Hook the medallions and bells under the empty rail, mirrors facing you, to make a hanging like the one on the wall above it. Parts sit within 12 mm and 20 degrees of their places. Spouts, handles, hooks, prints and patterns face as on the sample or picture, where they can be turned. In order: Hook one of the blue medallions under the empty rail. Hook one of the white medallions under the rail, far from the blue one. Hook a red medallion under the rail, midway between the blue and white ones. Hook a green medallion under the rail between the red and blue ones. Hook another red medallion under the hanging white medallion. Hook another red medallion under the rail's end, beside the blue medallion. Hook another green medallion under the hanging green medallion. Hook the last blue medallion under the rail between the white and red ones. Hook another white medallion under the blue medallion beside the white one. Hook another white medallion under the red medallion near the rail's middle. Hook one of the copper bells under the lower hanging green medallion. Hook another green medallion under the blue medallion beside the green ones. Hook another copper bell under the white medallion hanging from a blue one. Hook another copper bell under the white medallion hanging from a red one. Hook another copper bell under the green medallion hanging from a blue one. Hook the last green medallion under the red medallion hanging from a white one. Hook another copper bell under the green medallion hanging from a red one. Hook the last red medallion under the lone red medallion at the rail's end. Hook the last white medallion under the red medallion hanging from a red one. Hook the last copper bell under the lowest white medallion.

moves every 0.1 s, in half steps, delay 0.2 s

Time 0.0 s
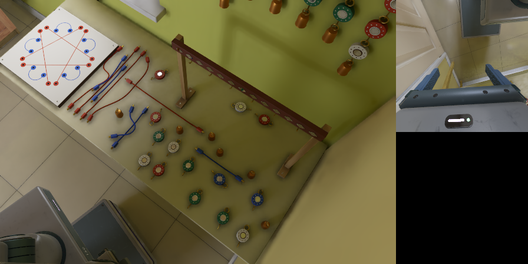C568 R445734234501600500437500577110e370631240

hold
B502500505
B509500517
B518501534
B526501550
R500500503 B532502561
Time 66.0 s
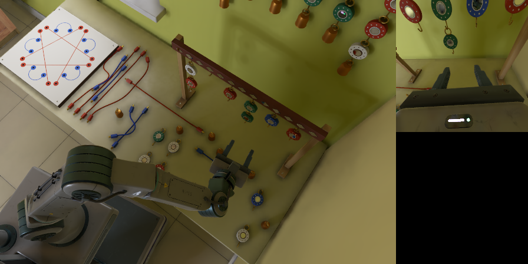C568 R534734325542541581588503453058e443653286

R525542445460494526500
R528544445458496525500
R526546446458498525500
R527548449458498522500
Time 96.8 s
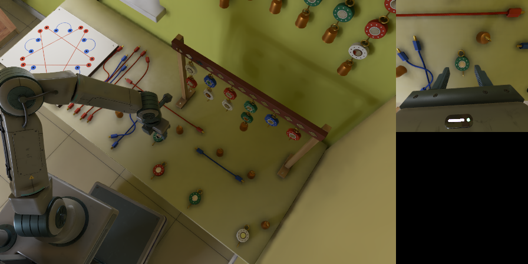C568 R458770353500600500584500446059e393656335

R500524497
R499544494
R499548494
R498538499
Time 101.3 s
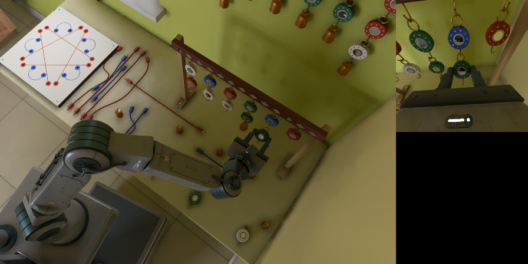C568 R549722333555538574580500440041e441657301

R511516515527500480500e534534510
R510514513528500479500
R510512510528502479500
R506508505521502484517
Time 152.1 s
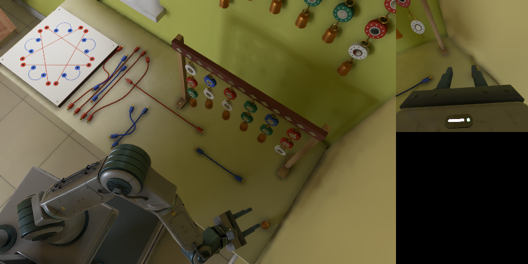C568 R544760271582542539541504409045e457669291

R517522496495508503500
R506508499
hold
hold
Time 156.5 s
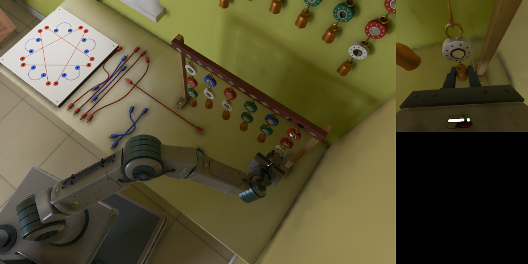C568 R569764328554555564577500436041e464685302

hold
R497498495
R479494475
R461486452
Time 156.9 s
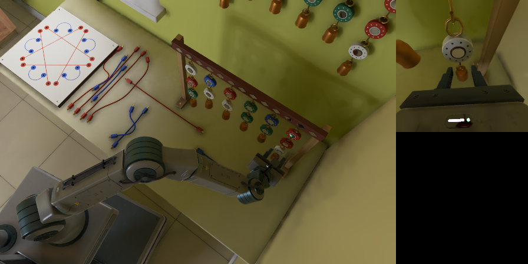C568 R569764328554553565577500436043e464685301

R457478446
R461474450500500500540
R463472454500498500540
R463470454502498501532
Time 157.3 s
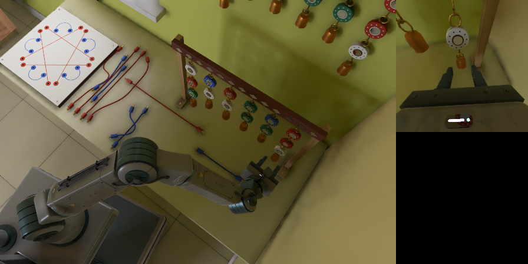C568 R560760318555553565577500436058e460677298

R465472455
R468474458500500500500
R479484472
hold
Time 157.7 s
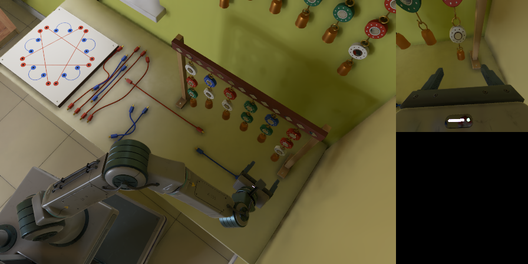C568 R553754308554553565577500436090e456669294

hold
hold
hold
hold
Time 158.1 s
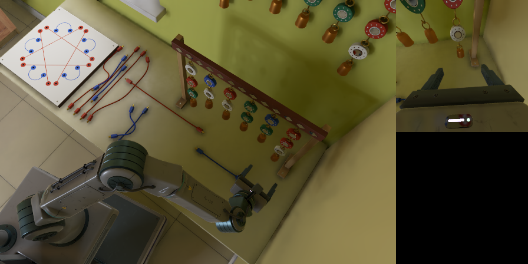C568 R552753307554553565577500436090e456668293

hold
R500498500
hold
hold
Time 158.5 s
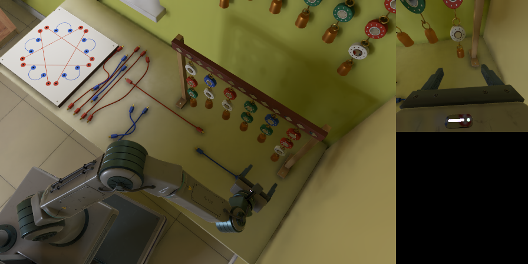C568 R552753307554553565577500436090e456668293

hold
hold
hold
hold
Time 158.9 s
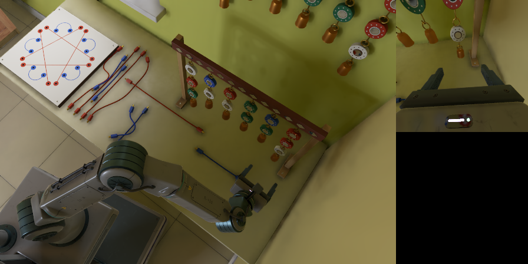C568 R552753307554553565577500436090e456668293

done
